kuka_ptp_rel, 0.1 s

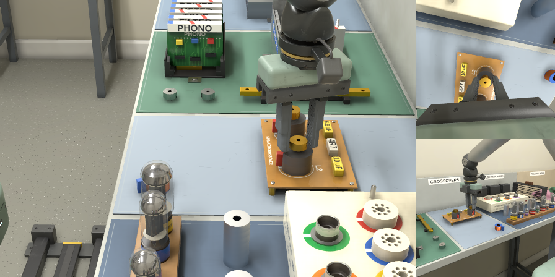R joints -15 29 1 92 -1 58 -90, 564 151 65, 0 0 -100, -96 -28 0, 31. Torso joints 445. Camera 457 -603 531, -2 85 -53, 100 2 0

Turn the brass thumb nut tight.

; hold
